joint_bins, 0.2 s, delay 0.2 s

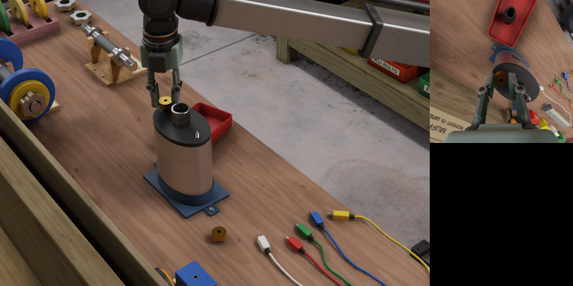R joints 30 106 278 278 0 -106 -77, 898 -486 197, 0 0 -100, -73 69 0, 27. Torso joints 598. Camera 1491 504 1011, -45 -63 -63, -80 60 -2

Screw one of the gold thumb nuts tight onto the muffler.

128 128 128 128 128 128 212 60 128
